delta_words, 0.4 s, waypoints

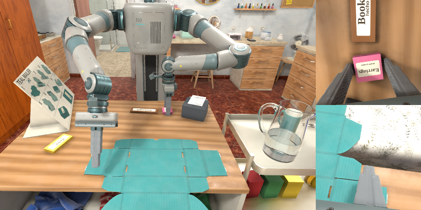R -198 470 474, -1 85 -52, -100 0 1, 0. L 57 535 944, 0 100 0, -6 0 100, 67. Base. Camera 547, 0 47 88, 100 -1 0

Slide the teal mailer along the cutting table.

R right 0 tipaway 0 open 2 L right 9 up 30 near 38 tipaway 0 open 1 B500500500
